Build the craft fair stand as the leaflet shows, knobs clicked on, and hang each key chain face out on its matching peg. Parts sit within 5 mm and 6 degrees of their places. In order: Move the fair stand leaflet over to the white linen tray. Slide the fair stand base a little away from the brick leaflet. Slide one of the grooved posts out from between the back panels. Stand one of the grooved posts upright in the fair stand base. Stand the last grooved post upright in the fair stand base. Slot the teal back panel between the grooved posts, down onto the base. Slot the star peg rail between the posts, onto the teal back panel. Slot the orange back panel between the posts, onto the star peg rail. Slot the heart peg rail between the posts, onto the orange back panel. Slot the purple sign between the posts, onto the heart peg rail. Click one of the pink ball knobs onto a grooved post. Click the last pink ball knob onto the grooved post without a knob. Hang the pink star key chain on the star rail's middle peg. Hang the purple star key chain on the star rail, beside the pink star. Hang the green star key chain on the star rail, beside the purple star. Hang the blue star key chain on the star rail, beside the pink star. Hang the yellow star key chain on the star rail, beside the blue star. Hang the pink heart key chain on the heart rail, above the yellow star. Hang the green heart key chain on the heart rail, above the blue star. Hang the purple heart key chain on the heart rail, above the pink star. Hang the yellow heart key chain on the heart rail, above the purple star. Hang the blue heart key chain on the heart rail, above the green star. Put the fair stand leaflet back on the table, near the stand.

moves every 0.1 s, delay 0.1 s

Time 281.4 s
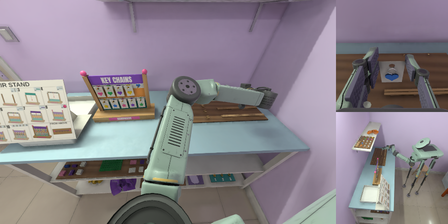C541 R595588402498534594600500503045e513552329 E479542

R435496489e437494500
R435495489500498500500e436499497
R434496490e436503493
R436495489e436507489
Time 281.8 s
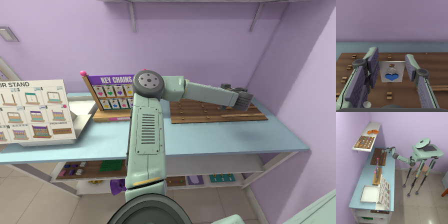C541 R563585396497534594600500504045e477547328 E479542

R436496489e439503482
R434495489e439496473
R436495489e439506471
R436495489e437515467
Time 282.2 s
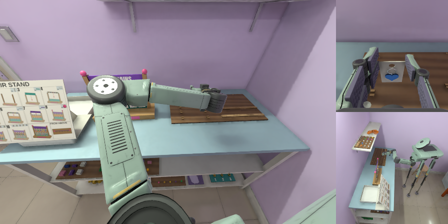C541 R535583391496534594600500504045e450548318 E479542

R434495490e442512460
R436495489500499500500e447506453
R436495489
R436495489
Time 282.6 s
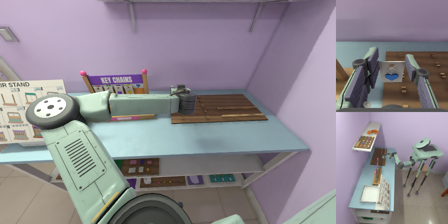C541 R511581387496534594600500505045e431552303 E479542

R436495489500499500500
R437495488
R436495489
R438496491
